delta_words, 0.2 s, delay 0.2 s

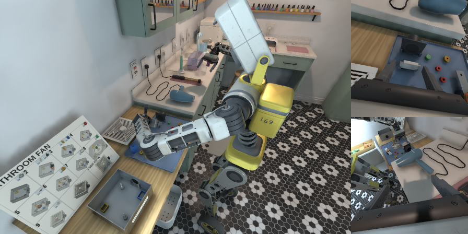R 226 533 1225, -55 57 -61, -74 0 67, 110. L -136 716 799, 28 67 69, 93 0 -38, 68. Base. Camera 773, 0 64 76, 100 0 0

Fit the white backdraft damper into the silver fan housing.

L right 0 tipaway 0 close 28 B500500500
